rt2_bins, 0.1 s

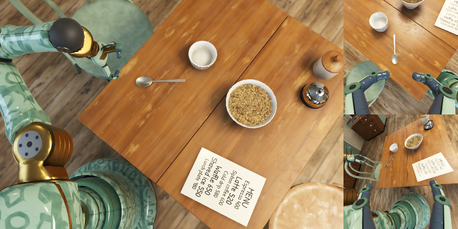R 322 -41 327, 24 72 -65, 69 -60 -41, 83, tips 0 -50 96, 0 49 97. L 236 364 211, 46 -4 -89, -17 -98 -5, 30, tips 0 21 85, 0 -20 85. Camera 335 49 896, 2 24 -97, 99 -11 -1

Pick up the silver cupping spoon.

0 128 128 128 128 128 128 0 128 128 128 128 128 128 138 131 111 129 150 131 230 128 130 128 128 130 128
